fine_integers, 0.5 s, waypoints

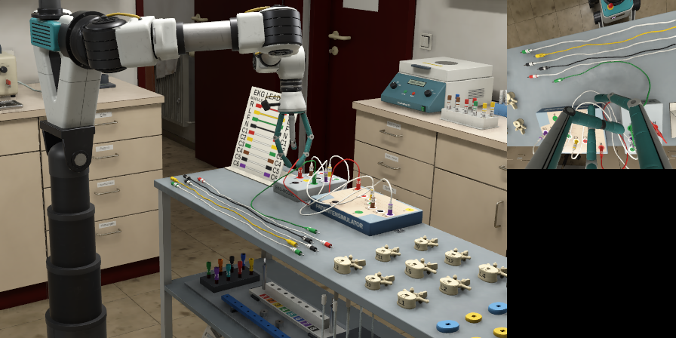R 572 -231 150, -3 -13 -99, 68 72 -12, 40, tips 0 53 154, 12 7 200, -11 6 199. Base. Camera -837 -1829 763, 60 75 -28, 79 -62 2
57208,-23136,14951,11518,28965,-2062,4015,0,5313,15412,1168,662,19962,-1111,650,19934,0,0,0

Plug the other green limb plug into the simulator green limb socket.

53597,-28129,11685,3545,30315,-7343,4062,0,5315,15410,1095,707,19971,-1104,648,19938,3,42,1
